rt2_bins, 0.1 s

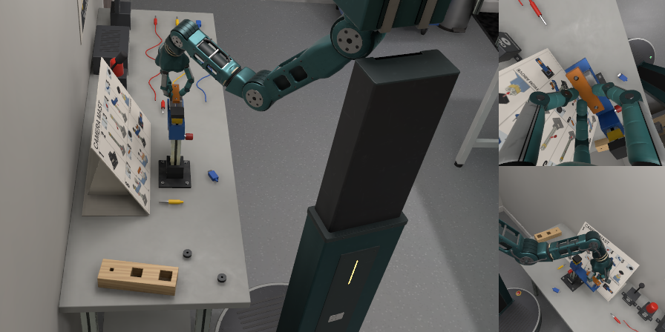R 506 305 228, -3 -2 -100, -97 -25 4, 20, tips 0 -15 151, 24 14 152, -11 6 152. Base. Camera -960 754 1360, 66 -33 -68, -35 -93 12

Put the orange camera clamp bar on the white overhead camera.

0 128 128 126 128 128 128 246 128 128 128 128 128 128 128 128 128 128 128 128
